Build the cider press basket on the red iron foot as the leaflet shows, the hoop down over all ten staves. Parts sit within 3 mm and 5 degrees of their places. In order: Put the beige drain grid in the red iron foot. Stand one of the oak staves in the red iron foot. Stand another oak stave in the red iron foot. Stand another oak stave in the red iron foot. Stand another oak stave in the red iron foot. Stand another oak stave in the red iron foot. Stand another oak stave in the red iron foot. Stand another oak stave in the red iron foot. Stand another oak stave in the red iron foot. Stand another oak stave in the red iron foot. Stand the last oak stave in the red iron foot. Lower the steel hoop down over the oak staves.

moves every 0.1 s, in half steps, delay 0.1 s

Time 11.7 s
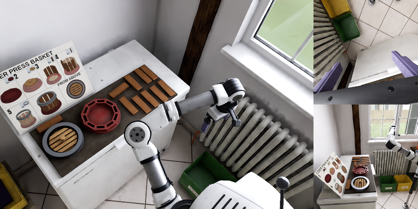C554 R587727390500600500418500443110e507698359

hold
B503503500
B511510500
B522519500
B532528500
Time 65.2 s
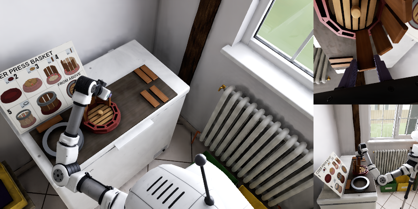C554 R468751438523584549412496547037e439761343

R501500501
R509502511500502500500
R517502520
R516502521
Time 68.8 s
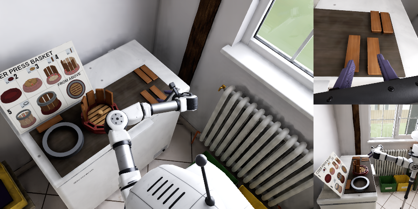C554 R541776458447560560566486573050e491727386

R533516507489516531500e558486513
R514508503494508514500e530484504
R504502501499502504500
R499500501500500500500
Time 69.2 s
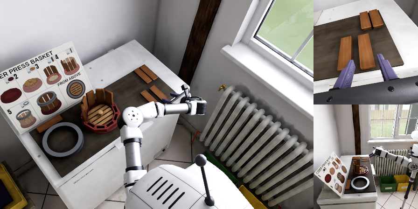C554 R546778459442555561572500569050e499725387

hold
R499502499
R496508501
R493518507
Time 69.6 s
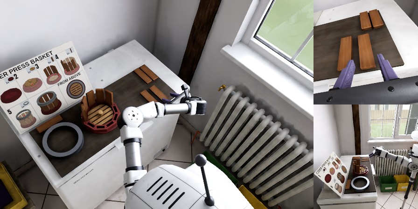C554 R545779459442555561573500569050e499725387

R489526511
R489532511
R492526509
R496518504500502500476
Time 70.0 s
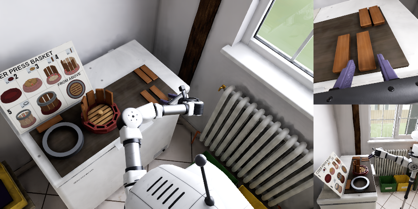C554 R543785461442555561573500569050e498728388

R499508501
hold
hold
hold
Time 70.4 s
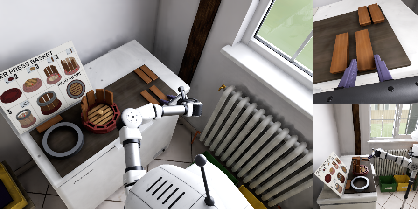C554 R543786462443555561573500568037e498729388

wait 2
R501492499
R500482497496500501500
R492468494486506506500
R482456490473514513500
